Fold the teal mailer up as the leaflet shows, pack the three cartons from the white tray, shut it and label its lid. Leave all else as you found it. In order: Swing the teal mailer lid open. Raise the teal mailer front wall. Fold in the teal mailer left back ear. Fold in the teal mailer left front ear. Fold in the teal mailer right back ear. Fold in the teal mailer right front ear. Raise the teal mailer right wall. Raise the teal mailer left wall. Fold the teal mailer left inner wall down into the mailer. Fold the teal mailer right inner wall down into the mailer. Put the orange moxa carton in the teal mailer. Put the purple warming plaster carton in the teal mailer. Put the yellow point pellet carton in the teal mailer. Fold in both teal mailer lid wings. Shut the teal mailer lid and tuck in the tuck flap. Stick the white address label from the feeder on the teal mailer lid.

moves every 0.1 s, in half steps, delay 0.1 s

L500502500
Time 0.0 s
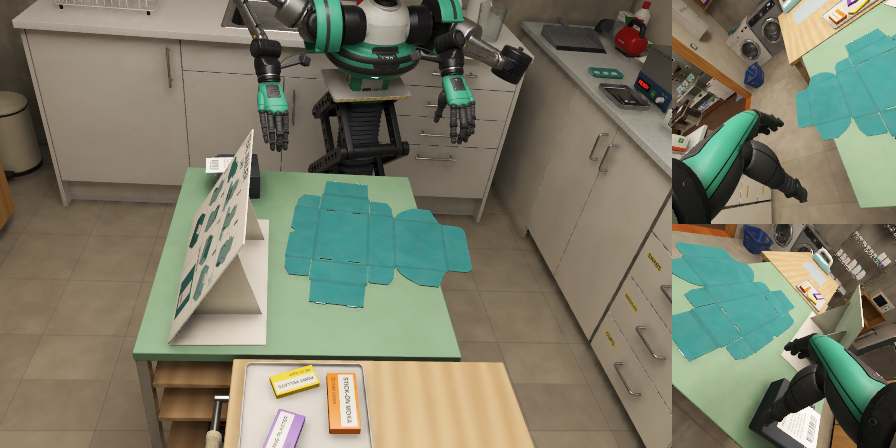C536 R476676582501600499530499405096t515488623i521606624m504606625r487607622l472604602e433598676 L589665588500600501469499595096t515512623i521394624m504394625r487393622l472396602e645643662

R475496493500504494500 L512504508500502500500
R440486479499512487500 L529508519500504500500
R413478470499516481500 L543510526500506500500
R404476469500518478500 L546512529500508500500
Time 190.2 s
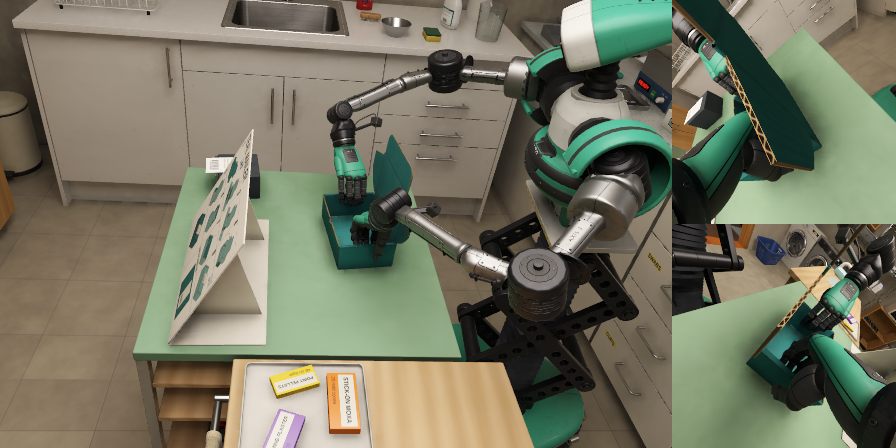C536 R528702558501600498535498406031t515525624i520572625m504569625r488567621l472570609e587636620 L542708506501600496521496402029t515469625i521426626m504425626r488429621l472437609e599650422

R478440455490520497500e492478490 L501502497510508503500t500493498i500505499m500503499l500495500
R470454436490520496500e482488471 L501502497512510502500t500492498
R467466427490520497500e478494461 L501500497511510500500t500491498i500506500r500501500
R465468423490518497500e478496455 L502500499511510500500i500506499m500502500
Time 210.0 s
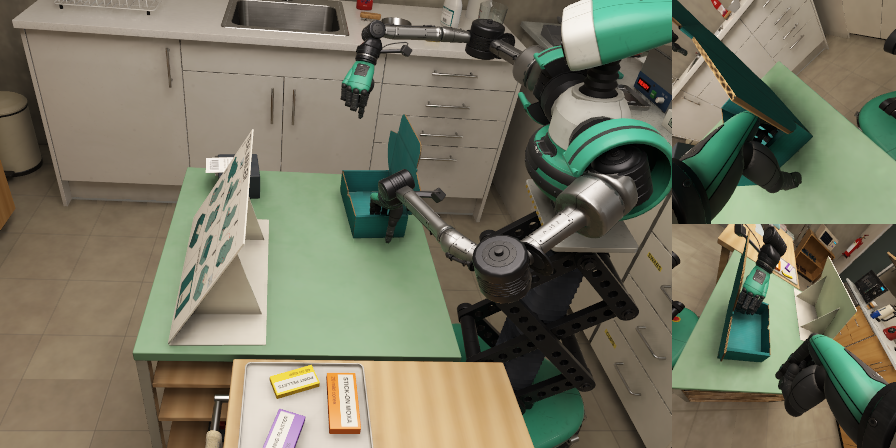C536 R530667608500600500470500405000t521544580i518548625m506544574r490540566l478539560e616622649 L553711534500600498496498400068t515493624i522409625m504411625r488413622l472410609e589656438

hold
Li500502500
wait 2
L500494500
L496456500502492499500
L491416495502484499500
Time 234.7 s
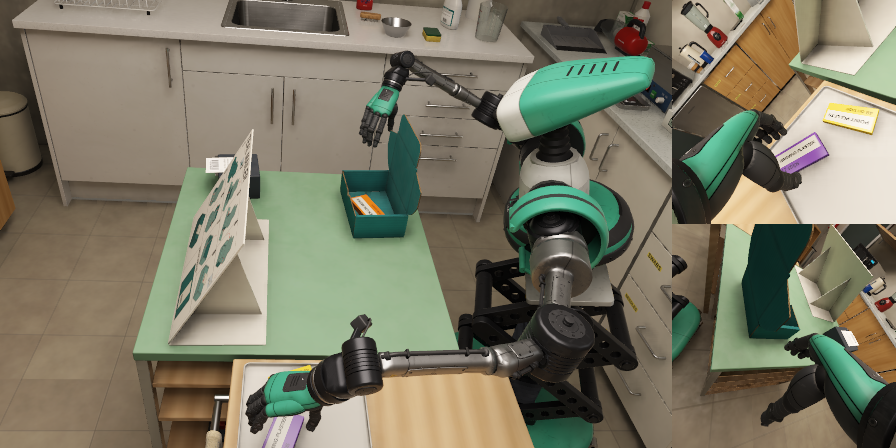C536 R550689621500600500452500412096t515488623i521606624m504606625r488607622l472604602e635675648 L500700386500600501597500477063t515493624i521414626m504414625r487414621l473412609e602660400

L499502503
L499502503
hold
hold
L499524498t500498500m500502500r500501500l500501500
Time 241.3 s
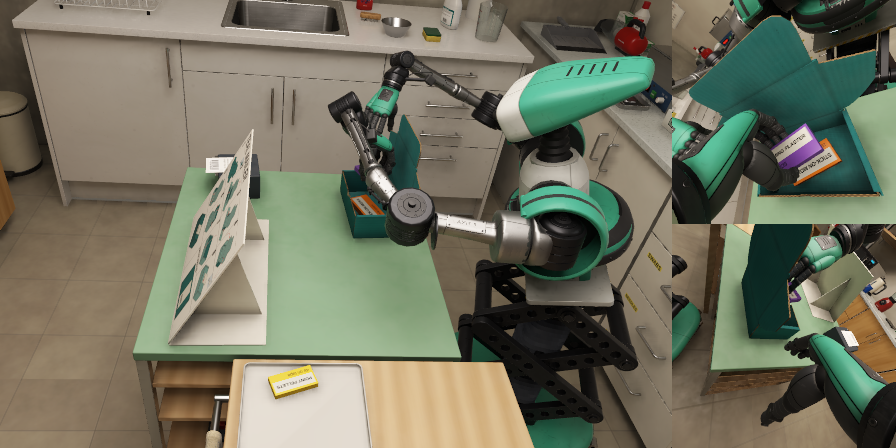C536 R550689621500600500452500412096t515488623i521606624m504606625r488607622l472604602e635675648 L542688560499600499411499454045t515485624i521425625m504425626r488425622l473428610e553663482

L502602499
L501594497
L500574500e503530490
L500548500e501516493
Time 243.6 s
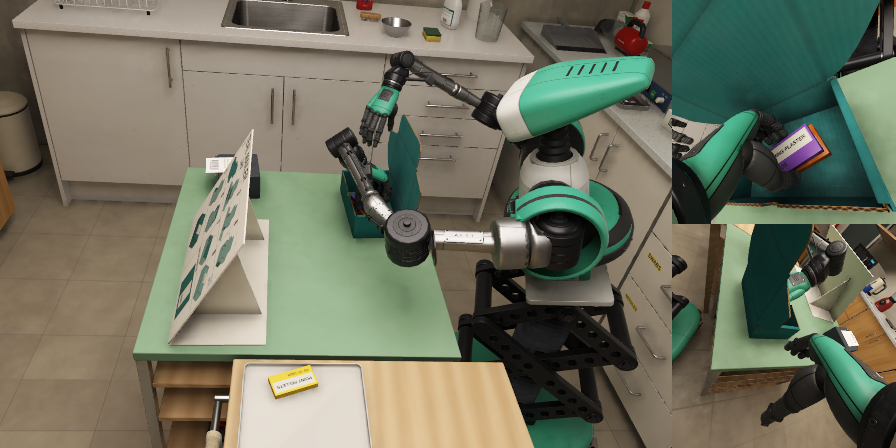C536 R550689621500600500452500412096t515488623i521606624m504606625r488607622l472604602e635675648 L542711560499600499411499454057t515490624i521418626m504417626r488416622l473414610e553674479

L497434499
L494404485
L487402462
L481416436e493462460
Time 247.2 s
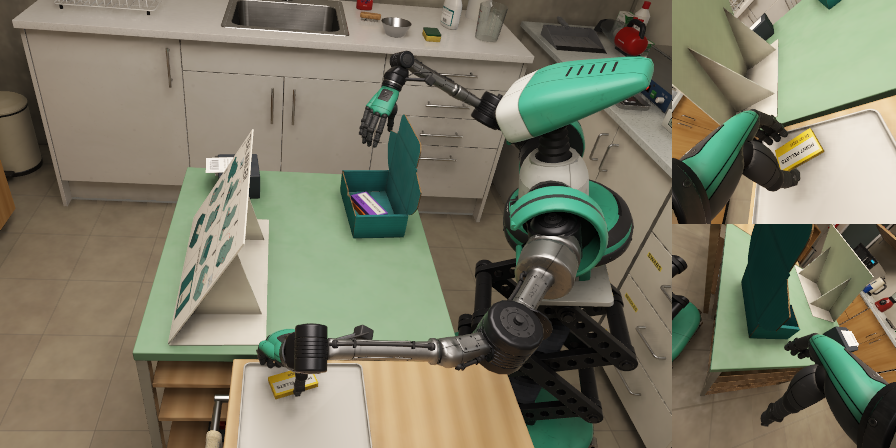C536 R550689621500600500452500412096t515488623i521606624m504606625r488607622l472604602e635675648 L499711414501600500542500409055t515488624i521418626m504418626r488417622l473415610e586667408

L500520500
hold
hold
Lt501500500
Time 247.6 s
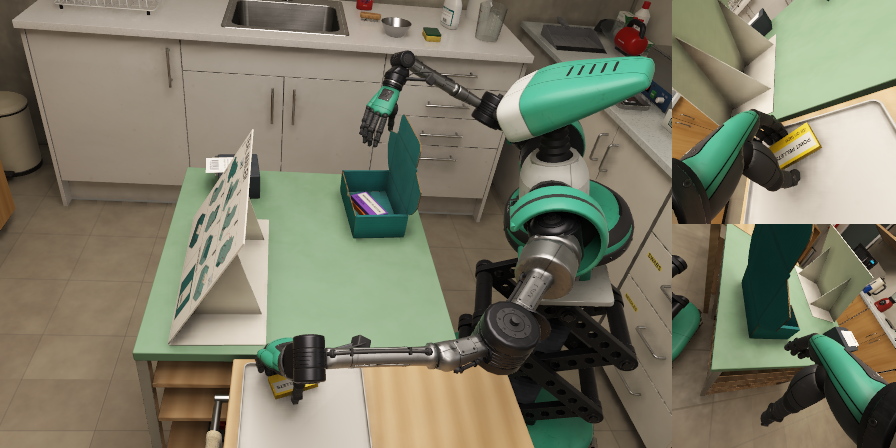C536 R550689621499600500452500412096t515488623i521606624m504606625r488607622l472604602e635675648 L499715414500600500542500409055t514488624i521419626m504418625r488417622l473415610e586668408

Lt501497500i500503500m500503500r500503500l500501500
Lt500492500i500508500m500509500r500508500l500507500
Lt500488500i500512500m500512500r500512500l500510500
Lt500488500i500512500m500512500r500512500l500510500
Lt501500500i500505500m500501500r500506500l500507500
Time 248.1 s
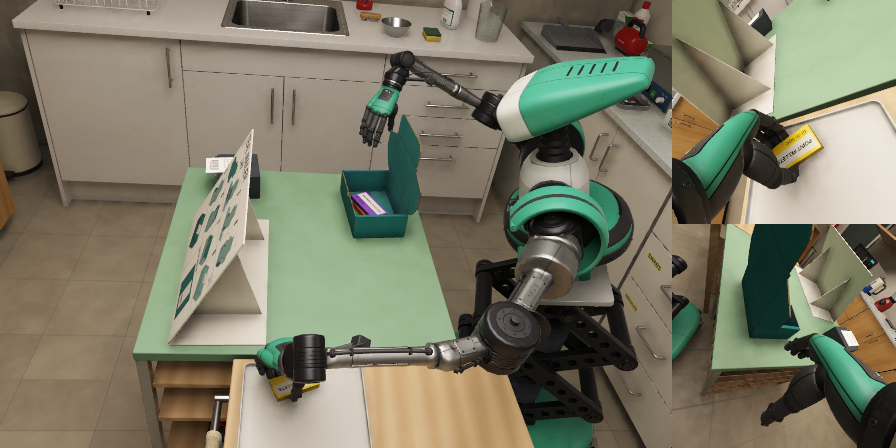C536 R550689621500600500452500412096t515488623i521606624m504606625r488607622l472604602e635675648 L499715414500600500542500409043t515483625i521424626m504426626r488425622l473422610e586668408

Lt501493499i500502499m500501499r500502499
Lt501485497i500504498m500502498r500502499
Lt501480496i500507498m501504498
Lt500482497
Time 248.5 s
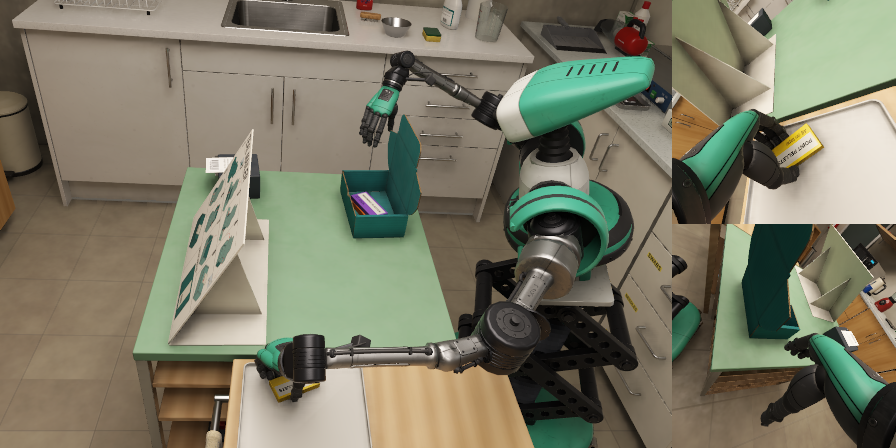C536 R550689621500600500452500412096t515488623i521606624m504606625r488607622l472604602e635675648 L499715414500600500542499409040t515482624i521426625m504427625r487429622l473429610e586668408

Lt500482497i500510499m500506499l499502500
hold
Lm500506499
L500506500i500509498
hold
L500502500
L500486500
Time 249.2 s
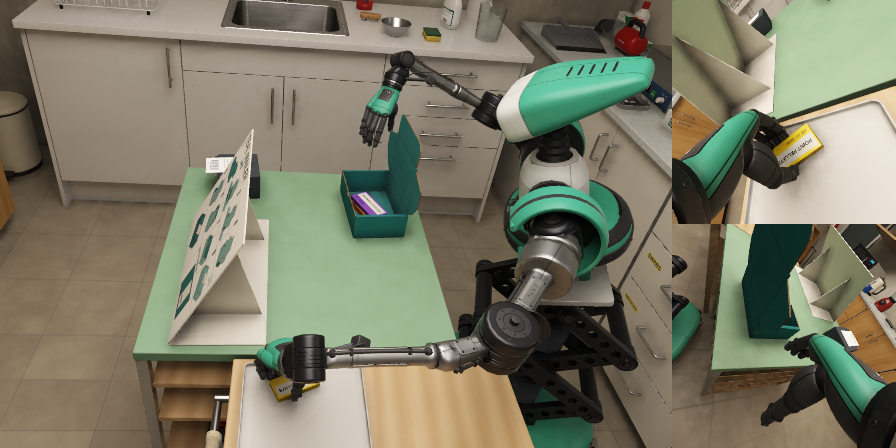C536 R550689621500600500452500412096t515488623i521606624m504606625r488607622l472604602e635675648 L499715414500600500542499409040t516482624i521427625m504428625r487429622l472431610e586668408

L500460500500504500500
L503416501500514500500
L506386510500528500500e465468525
L514388542500538500500t499482496
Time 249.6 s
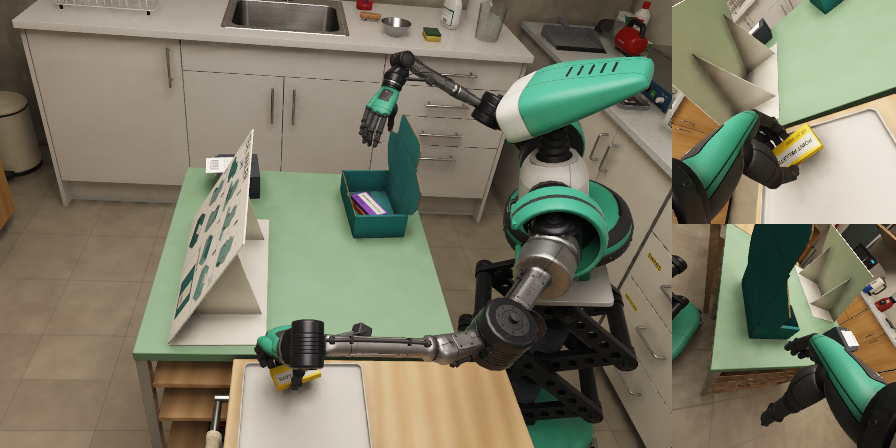C536 R550689620500600500452500412096t515488623i521606624m504606625r488607622l472604602e635675648 L499707414500600500538499408039t516482625i521427625m504428625r487429622l472431610e584667409

L525410578500542500500
L535446609499540498500
L541472624499536498500
L544488631499536498500
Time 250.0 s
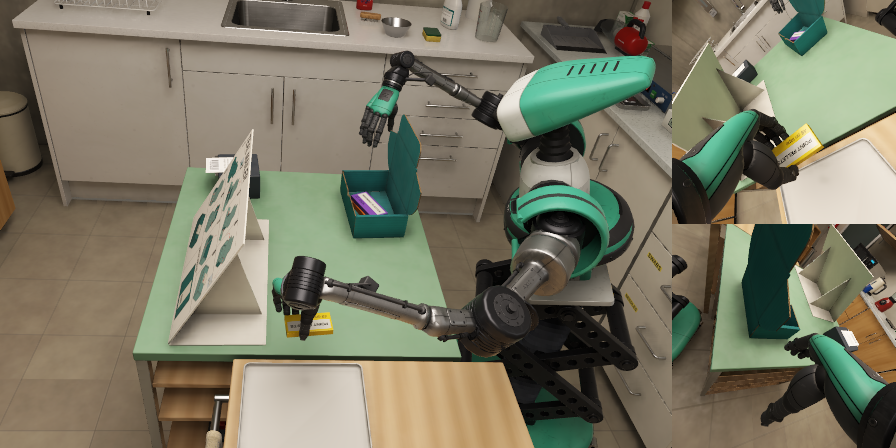C536 R550689621500600500452500412096t515488623i521606624m504606625r488607622l472604602e635675648 L503688427500600499512499401039t515482624i521427625m504428625r487429622l472431610e580663412

L546490630500536500500e496500501
L544490633502534499500
L544490633502534499500
L543494636502536499500
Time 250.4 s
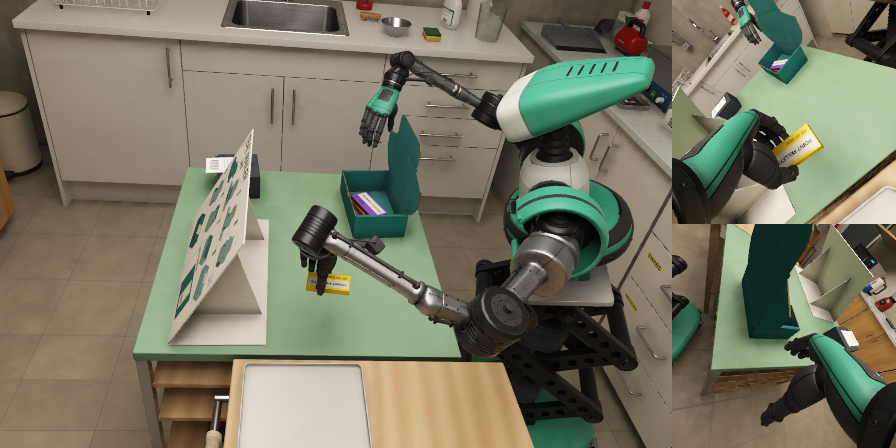C536 R550689620500600500452500412096t515488623i521606624m504606625r488607622l472604602e635675648 L511685454500600498488498401039t515482624i521427625m504428625r487429622l472431610e580663412

L544496633501536497500
L544498633501534497500
L544500631502534499500e455504550
L542502632502534499500e451500560
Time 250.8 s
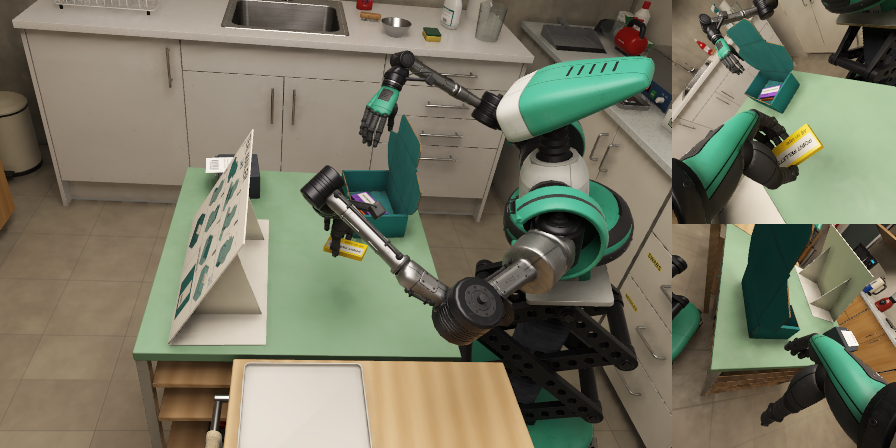C536 R550689621500600500452500412096t515488623i521606624m504606625r488607622l472604602e635675648 L521684485500600499461499408039t515482624i521427625m504428625r487429622l472431610e572665420

L544500631502534499500
L544502631500534500500
L542502632500534500500
L540504633500536500500e456496601
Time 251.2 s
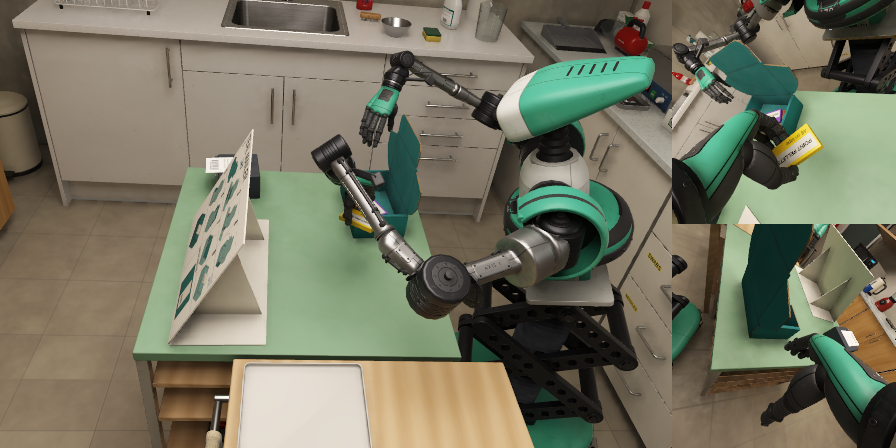C536 R550689621500600500452500412096t515488623i521606624m504606625r488607622l472604602e635675648 L529684512500600499439499420039t515482624i521427625m504428625r487429622l472431610e561666434

L539506631503536501500e463492607
L537510632503534501500e471492615
L534514633500534500500e479492627
L532516634500534500500e491488635
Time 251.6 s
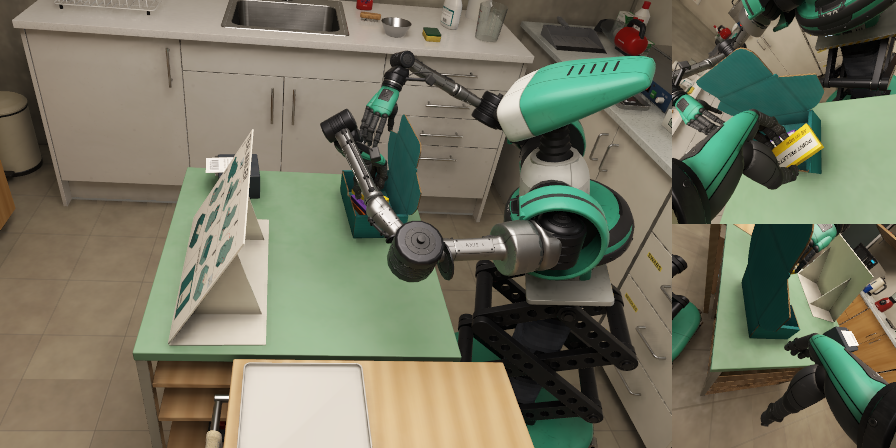C536 R550689621500600500452500412096t515488623i521606624m504606625r488607622l472604602e635675648 L537685539500600499421500438039t515482624i521427625m504428625r487429622l472431610e553665456

L530516624501532502500
L520510578503520501500
L507504529
hold
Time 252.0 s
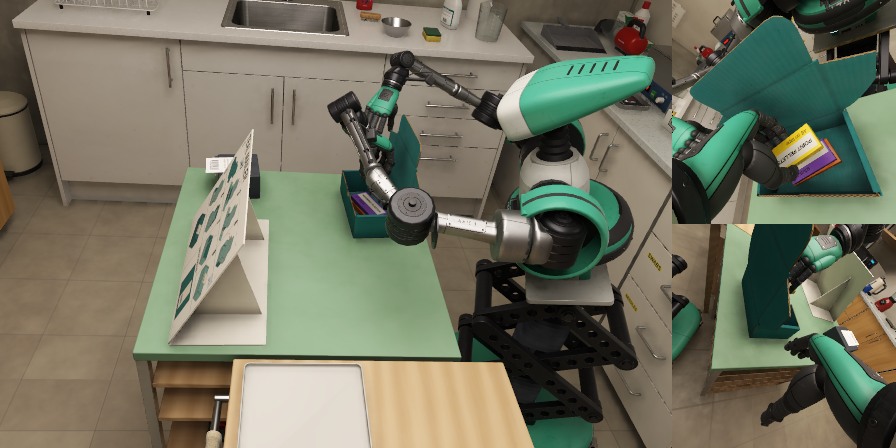C536 R550689621500600500452500412096t515488623i521606624m504606625r488607622l472604602e635675648 L541688560500600499411500454039t515482624i521427625m504428625r487429622l472431610e553663481

hold
L499502498501500502500
hold
L500518506
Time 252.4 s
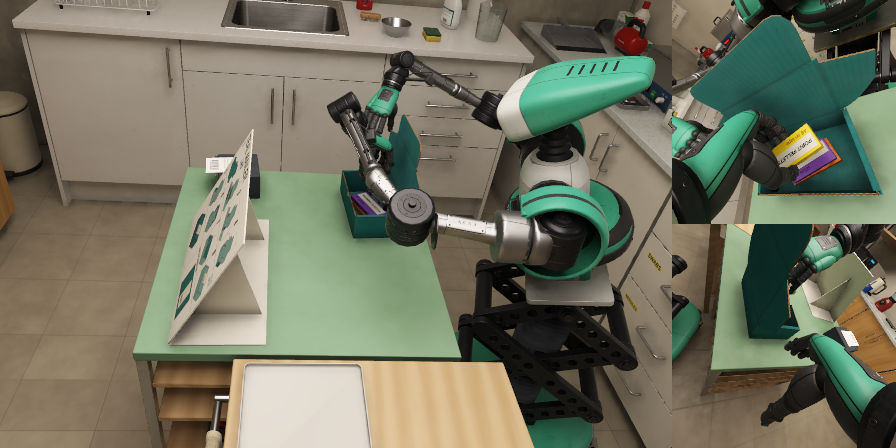C536 R550689621500600500452500412096t515488623i521606624m504606625r488607622l472604602e635675648 L541688560499600500411499454039t515482624i521427625m504428625r487429622l472431610e553663481

L500548515
L498574518
L499584513
L499572507e502528499
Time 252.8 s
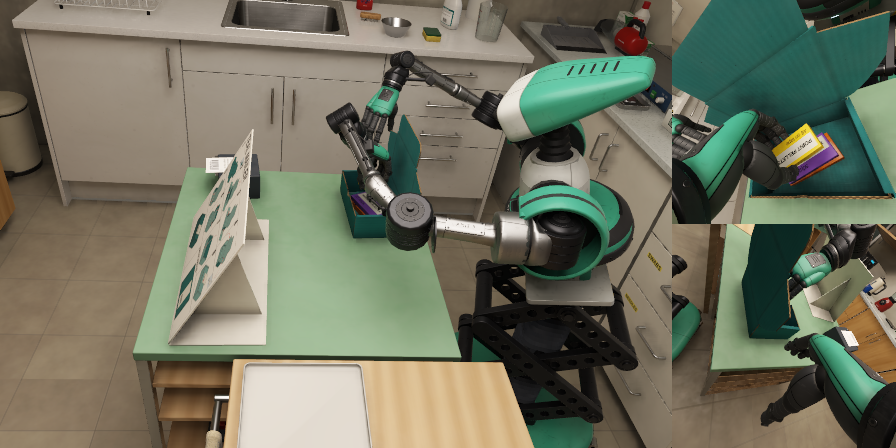C536 R550689621500600500452500412096t515488623i521606624m504606625r488607622l472604602e635675648 L541698562500600499411499453039t515482624i521427625m504428625r487429622l472431610e553667483

L501546502e499514498
L500526500
L502520499
L500516500
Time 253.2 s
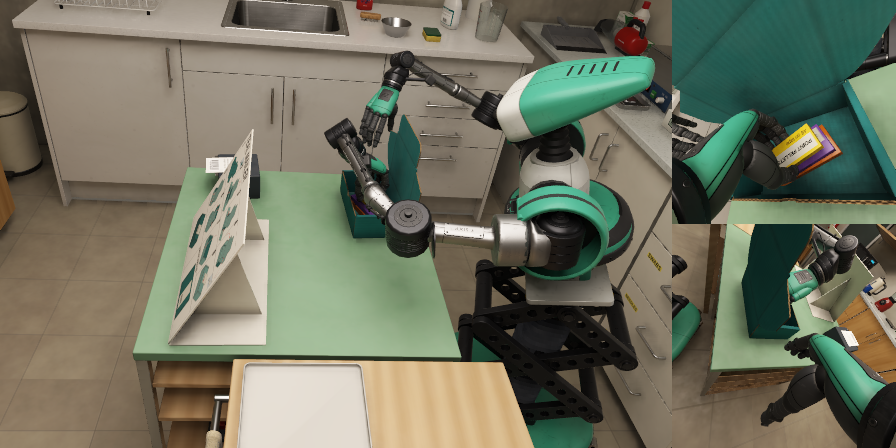C536 R550689621500600500452500412096t515488623i521606624m504606625r488607622l472604602e635675648 L541707563499600500411499454039t515482624i521427625m504428625r487429622l472431610e553671482

hold
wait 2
Rt500505501i500490501m500494500r500494500l500496502 Lt499491498i500504499m500503499r500501500
Rt500510501i500485501m500489500r500489500l500492504 Lt500499500i500500501m500501500r500500501
Rt500512501i500486501m500488500r500489500l500493504 Lt500501500i500499500m500499500r500499500l500499500
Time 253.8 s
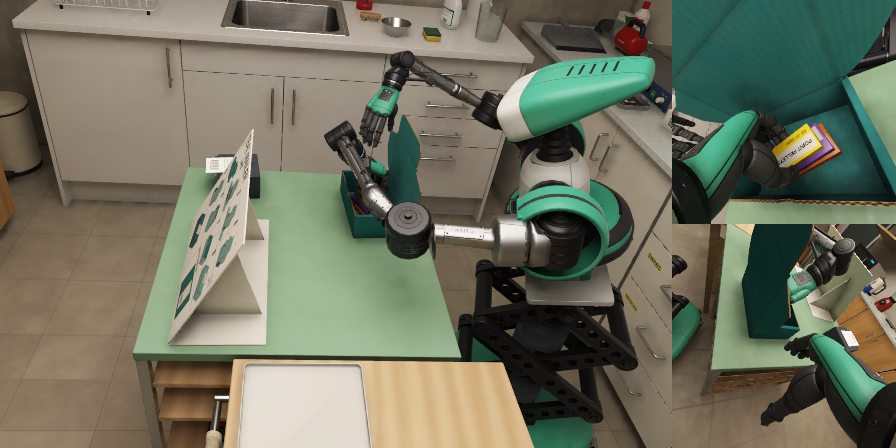C536 R550689621500600500452500412096t515488623i521606624m504606625r488607622l472604602e635675648 L541708563499600500411500454039t515482624i521427625m504428625r487429622l472431610e553672482

Rt500513500i500488500m500488500r500489500l500495502 Lt500501500i500498500m500498500r500498500l500498500
Rt500511500i500495500m500489500r500489500l501494503 Lt500501500m500497500r500497499l500497500
Rt500505500i500496500m500495500r500496500l501492503 Lt500502500i500497500m500497500r500497500l500496500
Ri500499500m500500501r500496500l500493502 Lt500507500i500492500m500491500r500489500l500488500
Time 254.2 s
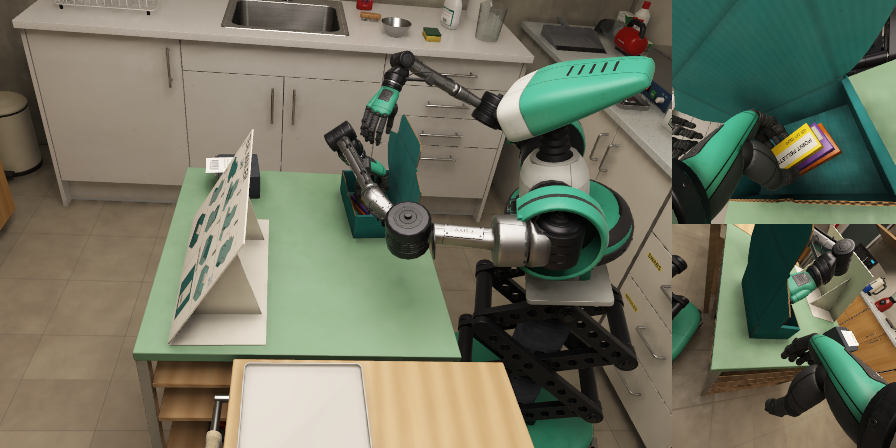C536 R550689621500600500452500412067t515505624i521586625m504588625r488590622l472594607e635675648 L541708563499600500411499453044t515484624i521425625m504425625r487426622l472429610e553672482

Rt500505500i500496500m500499500r500497500l500495501 Lt500507500i500492500m500491500l501488500
Rt500501500i500499500m500497500r500499500 Lt500504500
Rt500504500i500498500m500498499r500499500 Ll500495499
Rt499500500i500501500m500498500
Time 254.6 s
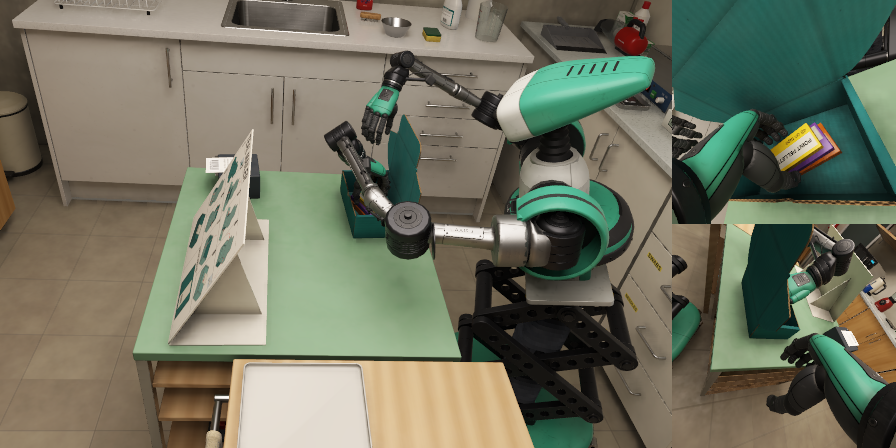C536 R550689621500600500452500412060t515509624i521583625m504586625r488586622l472587609e635675648 L541708563499600500411499453059t515491624i521417625m504416625r487416622l473416610e553672482

hold
Rt500499500
L500500500
hold
L502498499
L502476495
L504436488
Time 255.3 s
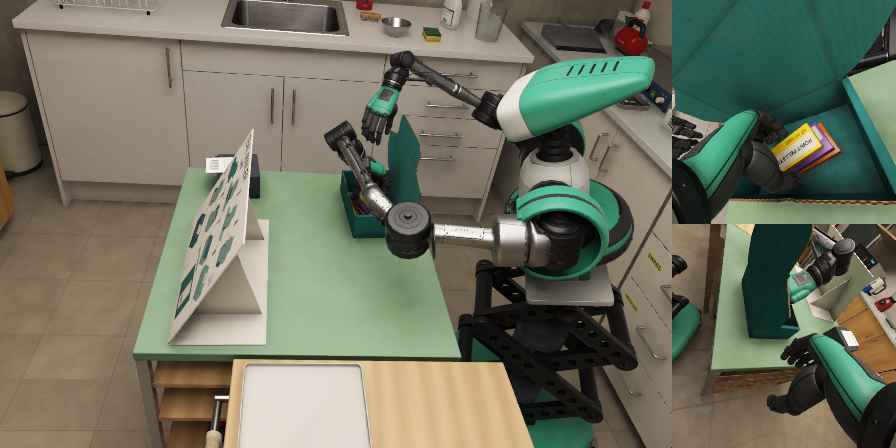C536 R550689621500600500452500412059t515510624i521584625m504584625r488585622l473587609e635675648 L541708563499600500411499454060t515491624i521416625m504416625r487416622l472413609e553672482

L501412470
L494414447
L483428425e492470447
L477440415499500498500e495472439
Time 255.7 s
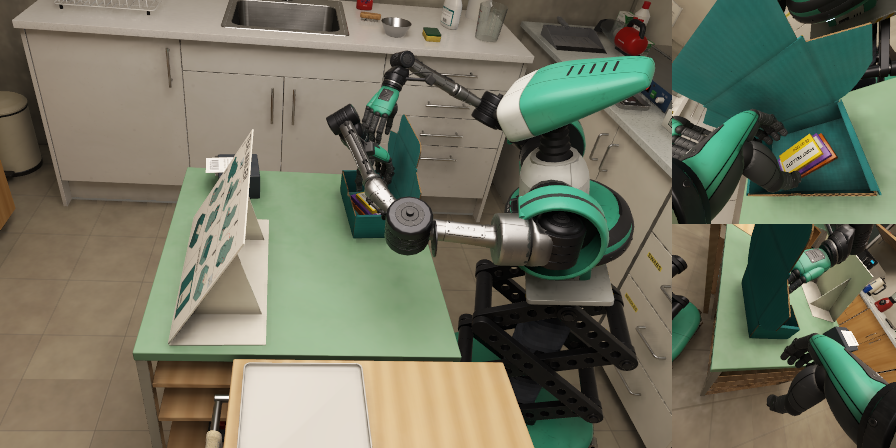C536 R550689621499600500452500412059t515510624i521584625m504584625r488585622l473587609e635675648 L541693557499600500411499453060t515491624i521416625m504416625r487416622l472413609e552666478

L477454416499486498500
L483468429499458498500
L488478438499438498500
L487480441499430498500
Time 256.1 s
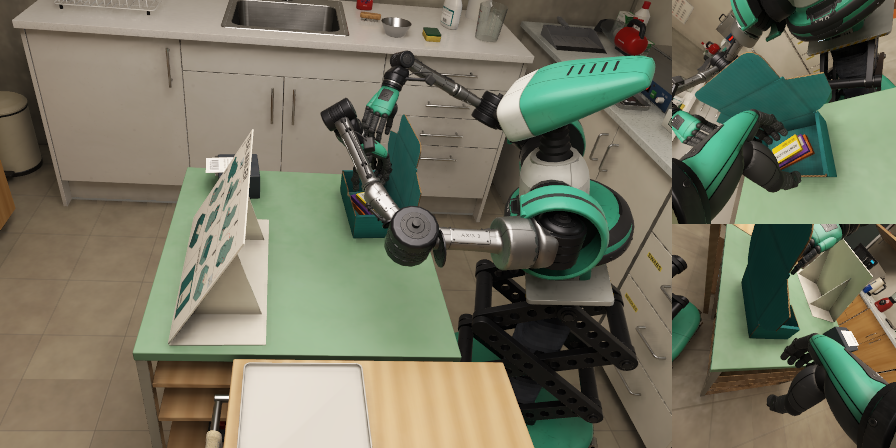C536 R550689621500600500452500412059t515510624i521584625m504584625r488585622l473587609e635675648 L537683542499600500415499447060t515491624i521416625m504416625r487416622l472413609e552663463

R493490499 L490480442500430500500e525496400
R481472497500498500500 L495484444500430500500e532492401
R472458494 L502484445502432499500e537490408
R467454494500496500500 L506484446502432499500
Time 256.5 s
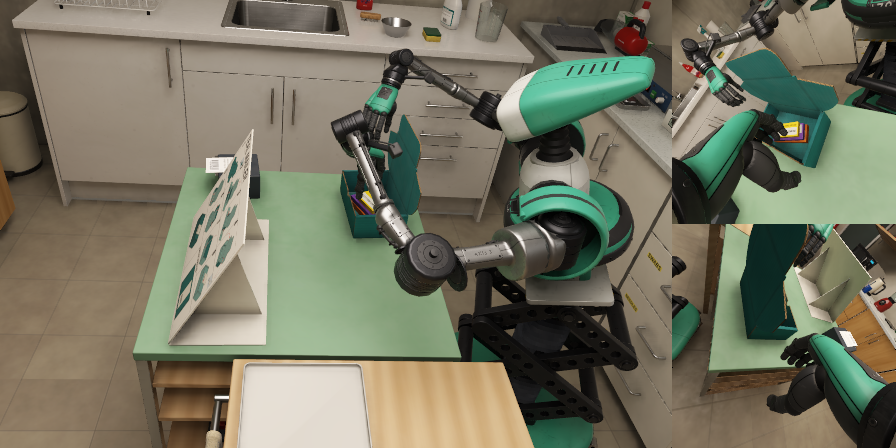C536 R548687620500600500452500412059t515509624i521584625m504584625r488585622l473587609e632675647 L535679529500600499455499410060t515491624i521416625m504416625r487416622l472413609e557663443

R467454494 L513484447500430500500
R467452494500498500500 L520484449500430500500
R470452495502498499500 L528484450502430499500
R468454496502496499500 L532486451501430497500
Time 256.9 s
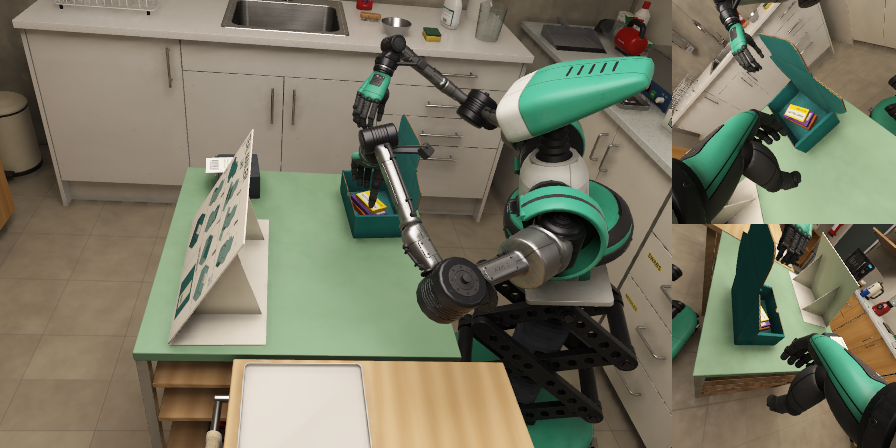C536 R541677619500600499454499411059t515509624i521584625m504584625r488585622l473587609e621672643 L537675518500600499503499400060t515491624i521416625m504416625r487415622l472413609e567661425

R467454494500496500500 L535488452499430498500
R467454494 L536488451499430498500
R476464494500498500500 L528490463500446500500
R488482498 L516494481500472500500
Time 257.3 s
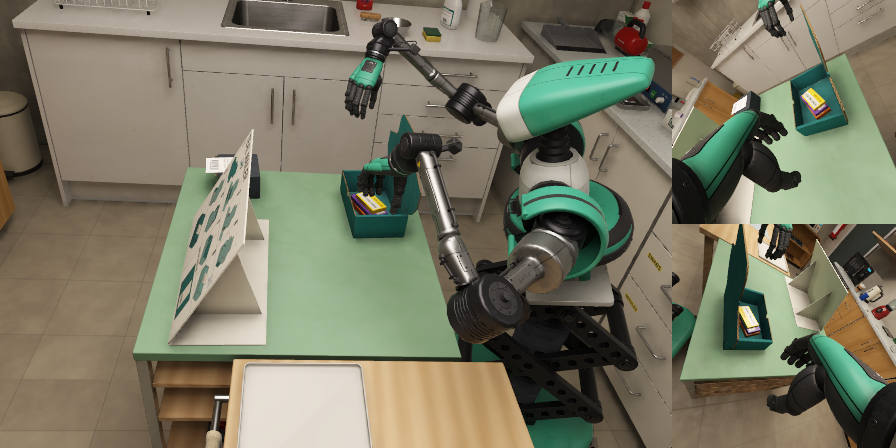C536 R535667618501600499456500410059t515509624i521584625m504584625r488585622l473587609e610667638 L544672508500600500551499414060t515491624i521416625m504416625r487415622l472413609e578658414

hold
hold
R500502500
hold
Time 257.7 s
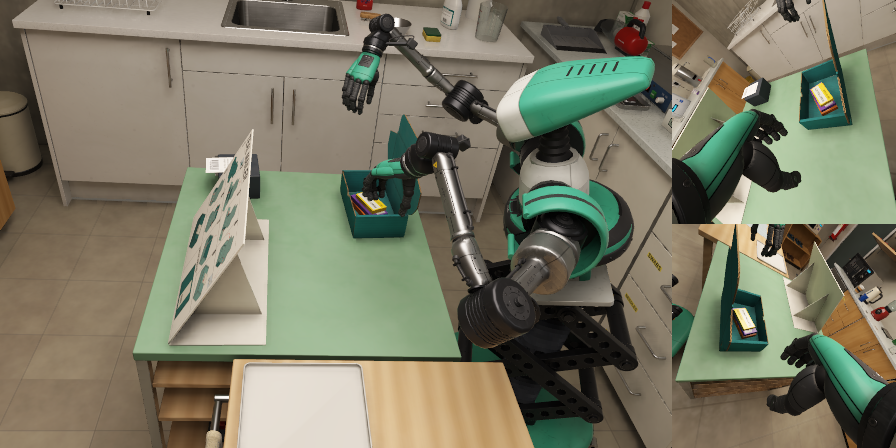C536 R533665618501600500457500410059t515509624i521584625m504584625r488585622l473587609e608665637 L546671506500600500561500421060t515491624i521416625m504416625r487415622l472413609e580657412

hold
L501500497
R500500500
hold
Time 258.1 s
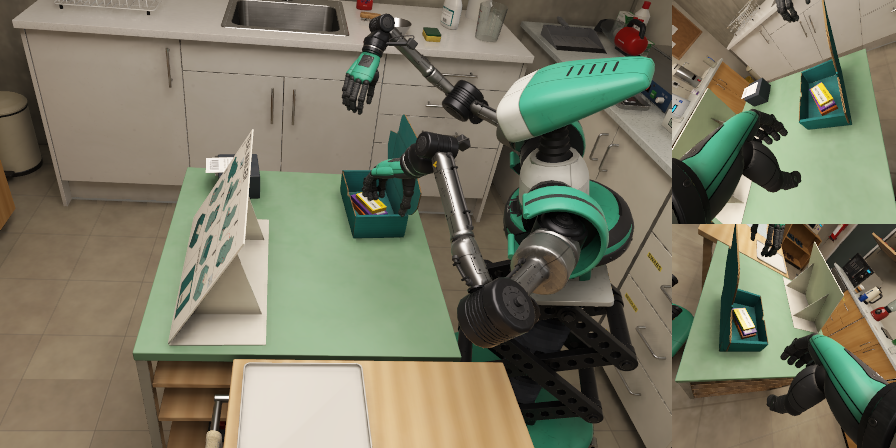C536 R533664617501600500457500410059t515509624i521584625m504584625r488585622l473587609e608665637 L546671506500600500561499421060t515491624i521416625m504416625r487415622l472413609e580657412

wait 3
R502502499
R504502499 B500498502
R506500498500502500500 L501502497500502500500 B501497503
R506500500 L499500498 B501495505
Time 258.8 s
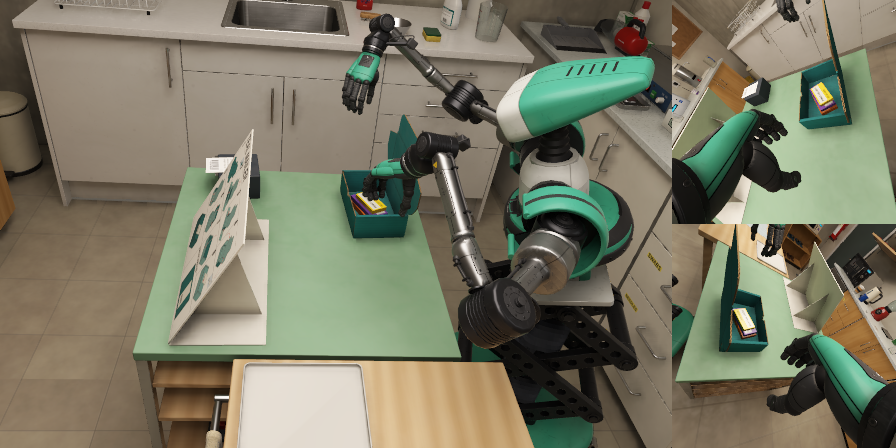C536 R533664617501600500457500410059t515509624i521584625m504584625r488585622l473587609e608665637 L546671505500600500561499421060t515491624i521416625m504416625r487415622l472413609e581657412

R506502500500502500500 L499500496500502500500 B501495505
R507502497500502500500 L499502496500502500500 B501493507
R511500496500504500500 L499502496500504500500 B502493507
R511500496500504500500 L497502497e507492495 B502491509
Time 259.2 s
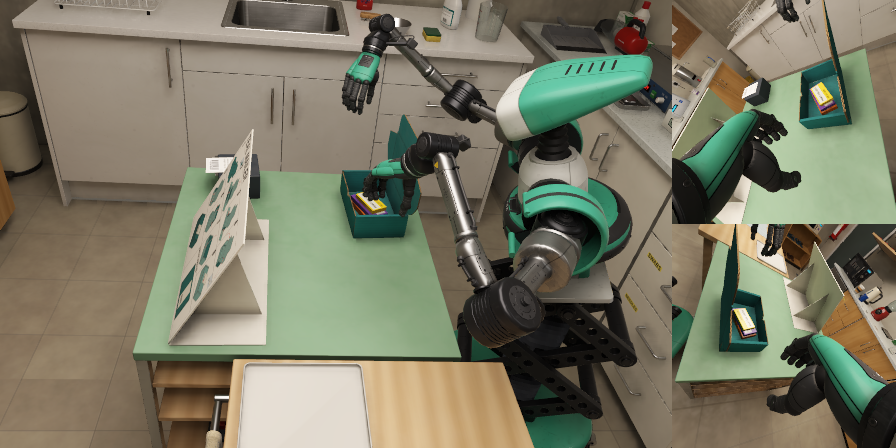C536 R533664617501600500457500410059t515509624i521584625m504584625r488585622l473587609e607665639 L546671505500600500561500421060t515491624i521416625m504416625r487415622l472413609e583658412

R512502497500504500500 L496502495500504500500e507492497 B502491509
R514502497500504500500 L498500494500504500500e508500493 B502490510
R516502496500504500500 L500500494500504500500 B502489511
R515502494500504500500 L497502493500504500500 B502488513
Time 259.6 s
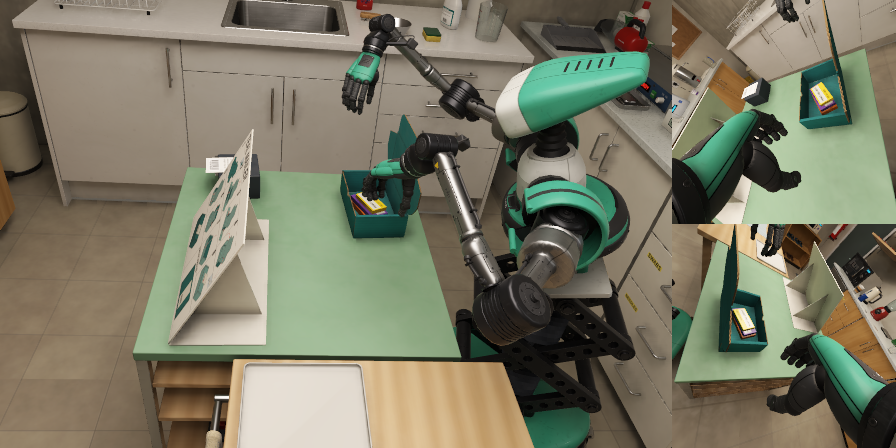C536 R533664617500600500457500410059t515509624i521584625m504584625r488585622l473587609e607666643 L546671505501600500561499421060t515491624i521416625m504416625r487415622l472413609e587657414

R516500496500504500500 L495502493500506500500 B502487513
R516500496500506500500 L495502493500506500500 B503486513
R517500495500506500500 L497500493500506500500 B503485514
R517502495500506500500 L495500493500506500500 B503485515
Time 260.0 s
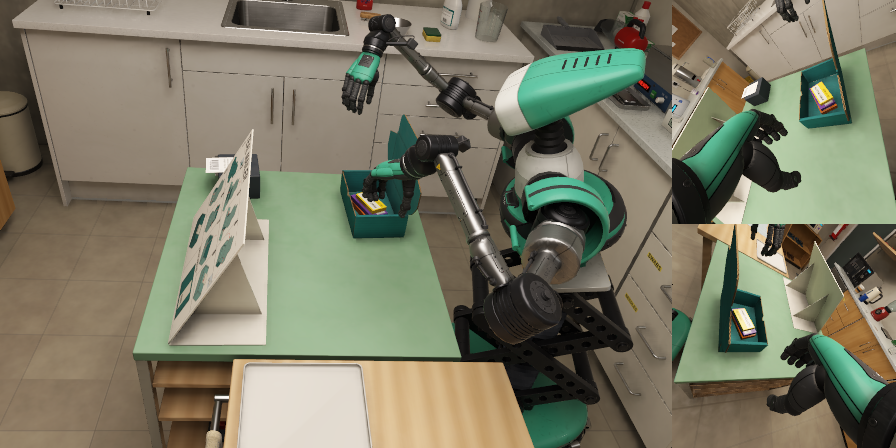C536 R533664616500600500457500410059t515509624i521584625m504584625r488585622l473587609e605667649 L546671505500600500561500421060t515491624i521416625m504416625r487415622l472413609e592657416

R519504494499506498500 L495502493500506500500 B503485516
R521502494500506500500 L496502491500506500500 B503484516
R520500492500506500500 L496502491500506500500 B503483517
R521500494500506500500 L494500491500506500500 B504483517
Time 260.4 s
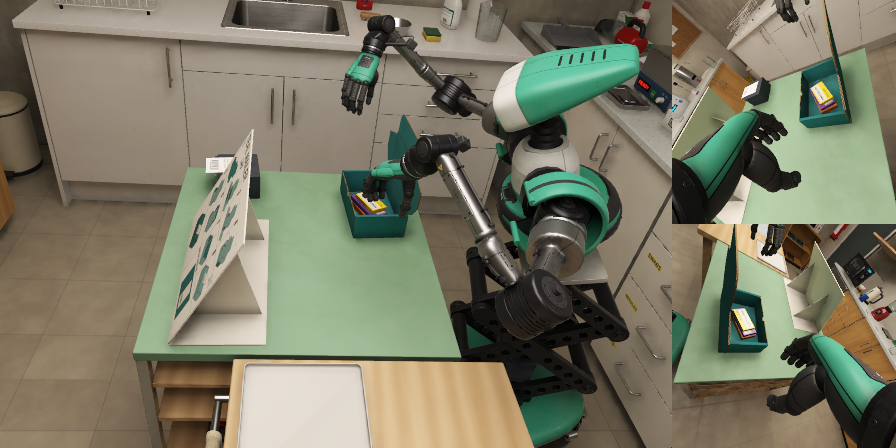C536 R533664616500600501457501410059t515509624i521584625m504584625r488585622l473587609e603669655 L546671504501600500561499421060t515491624i521416625m504416625r487415622l472413609e598658419

R521502494499506498500 L494500491500506500500 B504483517
R519502494500508500500 L494502490500506500500 B504483517
R520500492500508500500 L496502489500506500500 B503482518
R523500493500506500500e523496515 L496500491500506500500 B504482518
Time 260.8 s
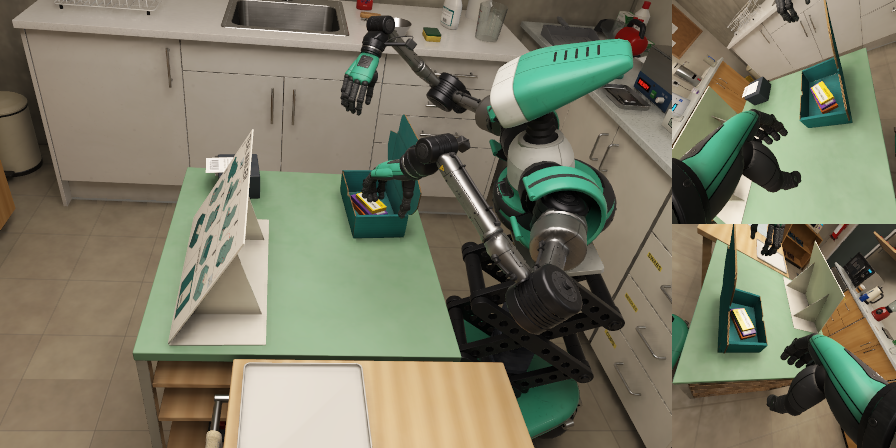C536 R532664616500600501457501410059t515509624i521584625m504584625r488585622l473587609e600669661 L546671504501600500561500421060t515491624i521416625m504416625r487415622l472413609e604658423

R523502493498506501500 L494502491500508500500 B503482518
R521502494498506501500 L494502491500508500500 B504482518
R522502491499506498500 L494502490500506500500 B504482518
R523500493500508500500 L496500489500506500500 B504482518
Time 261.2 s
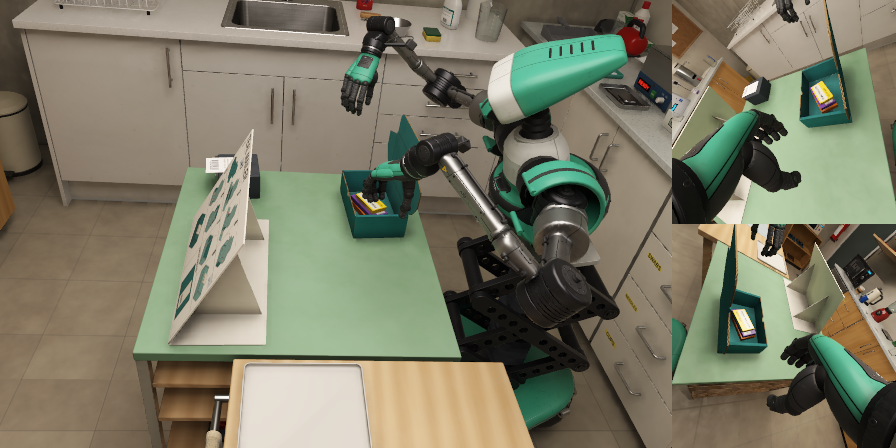C536 R533664615500600500457500410059t515509624i521584625m504584625r488585622l473587609e598669669 L546671504501600500561500421060t515491624i521416625m504416625r487415622l472413609e610658427

R521502494500508500500 L494502491500508500500 B503483518
R521500494500506500500 L496500491500508500500 B503483517
R520500492500506500500 L496500491500506500500 B503483517
R519502494500506500500 L494502491500506500500 B503483516
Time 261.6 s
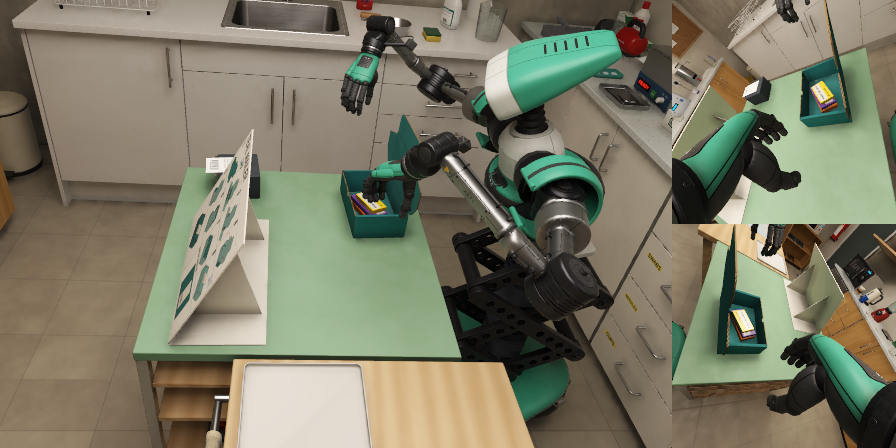C536 R533664615500600500457500410059t515509624i521584625m504584625r488585622l473587609e594669675 L546671503501600500561500421060t515491624i521416625m504416625r487415622l472413609e614659432

R519502494499506498500 L495502493500506500500 B504484516
R519500494499506498500 L495500493500506500500 B504485515
R517500493500506500500 L496502491500506500500 B503485515
R517502493500506500500 L496502491 B502486514
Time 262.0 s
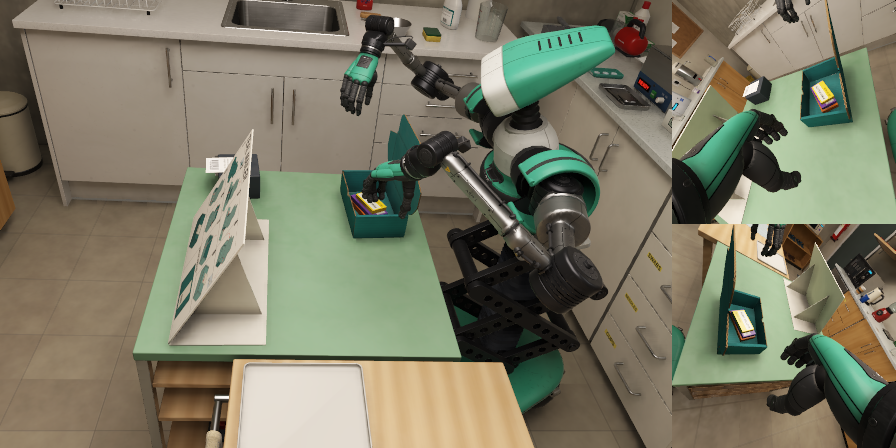C536 R532664615501600500457500410059t515509624i521584625m504584625r488585622l473587609e589668680 L546671503501600500562500421060t515491624i521416625m504416625r487415622l472413609e618659437

R517500495500504500500 L497500493498504501500 B503487514
R517500495500504500500 L497500493498504501500 B503488513
R513502495500504500500 L495502493500506500500 B502488512
R513504495500504500500 L497502493 B502489511
